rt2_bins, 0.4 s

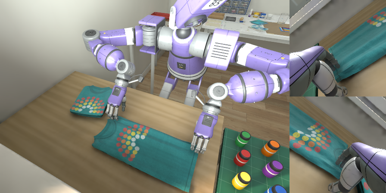R 493 -168 812, 7 0 -100, 100 2 7, 52, tips 15 14 125, 21 80 126, 4 80 125, -13 80 121. L 491 203 813, 9 0 -100, -100 0 -9, 53, tips 15 -13 124, 21 -80 125, 4 -81 125, -13 -81 122. Base. Camera 913 176 1404, -66 -33 -67, -44 90 -1

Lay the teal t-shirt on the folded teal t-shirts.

0 121 128 145 128 141 126 117 128 128 128 128 128 128 128 128 128 128 128 128 121 128 145 129 144 128 115 128 128 128 128 128 128 128 128 128 128 128 128 128 128 128
